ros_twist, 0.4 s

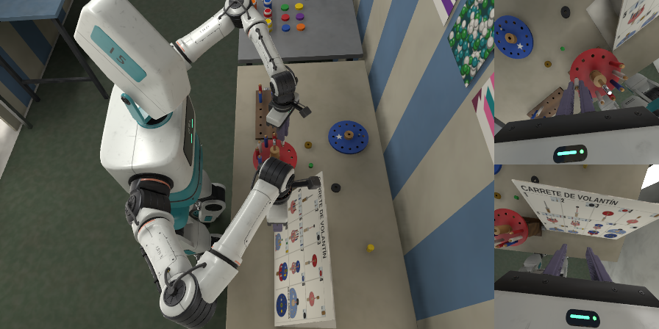R 379 -249 315, 0 0 -100, -8 -100 0, 48. L 424 95 208, 0 0 -100, -57 -82 0, 13. Base. Camera 358 -588 1226, -5 49 -87, 100 -4 -8

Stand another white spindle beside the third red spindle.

right_twist: {linear: {x: 0.000, y: 0.000, z: 0.000}, angular: {x: 0.00, y: 0.00, z: 0.00}}
right_gripper: {position: 0.048}
left_twist: {linear: {x: 0.001, y: -0.001, z: -0.004}, angular: {x: 0.00, y: 0.00, z: 0.00}}
left_gripper: {position: 0.008}
cmd_vel: {linear: {x: 0.000, y: 0.000}, angular: {z: 0.000}}
